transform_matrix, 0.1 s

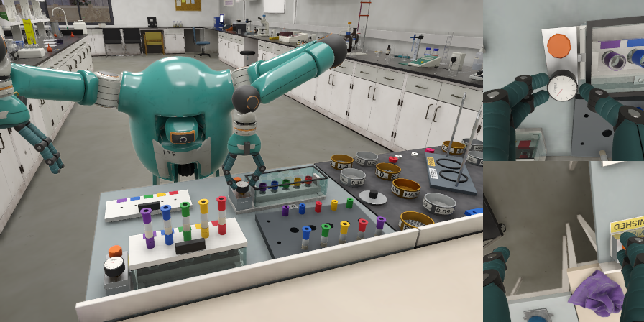R 553 -316 237, 1 0 -100, 0 100 0, 126, tips 0 -75 146, 12 74 147, -12 74 147. L 414 172 93, 0 -3 -100, -3 100 -3, 36, tips 0 28 146, 12 -25 147, -12 -25 147. Camera 1217 45 527, -90 14 -41, 15 99 1
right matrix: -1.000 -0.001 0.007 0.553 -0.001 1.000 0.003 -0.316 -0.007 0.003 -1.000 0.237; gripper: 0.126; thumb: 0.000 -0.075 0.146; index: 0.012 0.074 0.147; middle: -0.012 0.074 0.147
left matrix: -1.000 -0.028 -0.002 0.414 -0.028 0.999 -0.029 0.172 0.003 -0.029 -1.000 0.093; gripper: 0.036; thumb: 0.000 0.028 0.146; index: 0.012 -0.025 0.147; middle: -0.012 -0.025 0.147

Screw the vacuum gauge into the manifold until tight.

left matrix: -0.999 0.046 -0.013 0.414 0.046 0.999 -0.028 0.171 0.012 -0.028 -1.000 0.091; gripper: 0.017; thumb: 0.000 0.022 0.146; index: 0.012 -0.022 0.147; middle: -0.012 -0.021 0.147
